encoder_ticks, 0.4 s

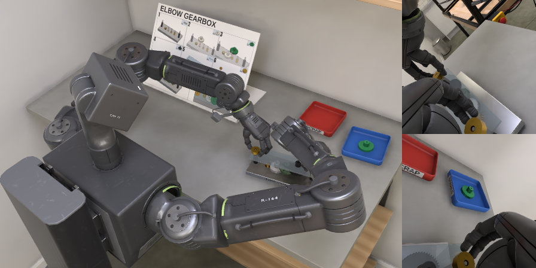R joints 118 55 -124 119 61 -73 97, 517 -256 920, -1 2 -100, 89 -46 -2, 27, tips 13 19 104, 20 59 105, 5 59 105, -8 33 54, -18 33 49. L joints 98 17 -101 92 108 -47 -18, 473 -90 921, 0 2 -100, -5 100 2, 28, tips 12 -19 104, 20 -59 105, 5 -60 105, -8 -34 55, -18 -33 50. Torso joints 642. Base. Camera -303 -671 1909, 51 52 -69, 66 -75 -8
3389,2671,634,3401,2743,1215,3153,27,13,19,104,20,59,105,5,59,105,-8,33,54,-18,33,49,3167,2246,900,3100,3279,1517,1838,28,12,-19,104,20,-59,105,5,-60,105,-8,-34,55,-18,-33,50,642,0,0,2048

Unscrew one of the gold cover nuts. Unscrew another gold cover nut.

3447,2537,548,3346,2857,1126,3419,6,13,21,105,20,50,106,5,50,106,-8,33,55,-18,33,50,3091,2201,992,2963,3415,1335,1458,7,13,-26,104,20,-54,105,5,-53,105,-8,-34,55,-18,-33,50,642,0,0,2048
